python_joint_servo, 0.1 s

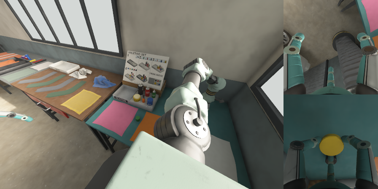R joints 113 85 107 59 47 67 -32, -108 -771 61, 0 0 -100, 55 84 0, 62, tips 0 -36 146, 34 20 146, -35 21 146. L joints 106 14 -92 74 -115 118 -69, 549 45 348, 0 0 -100, 0 -100 0, 142, tips 0 82 147, 71 -41 147, -71 -41 147. Torso joints 442. Base. Head -60 42. Camera 65 -77 664, 37 -64 -67, -87 -50 0
right.servo_j([1.977, 1.485, 1.876, 1.038, 0.813, 1.165, -0.552])
right.gripper.move(0.062)
right.move_thumb(0.000, -0.036, 0.146)
right.move_index(0.034, 0.020, 0.146)
right.move_middle(-0.035, 0.021, 0.146)
left.servo_j([1.856, 0.245, -1.604, 1.299, -2.011, 2.066, -1.202])
left.gripper.move(0.142)
left.move_thumb(0.000, 0.082, 0.147)
left.move_index(0.071, -0.041, 0.147)
left.move_middle(-0.071, -0.041, 0.147)
torso.move(0.442)
base.move(0.000, 0.000, 0.000)
head.move(-1.047, 0.732)

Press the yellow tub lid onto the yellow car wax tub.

right.servo_j([1.978, 1.300, 1.811, 1.291, 0.933, 1.178, -0.654])
right.gripper.move(0.047)
right.move_thumb(0.000, -0.022, 0.142)
right.move_index(0.015, 0.008, 0.140)
right.move_middle(-0.016, 0.009, 0.140)
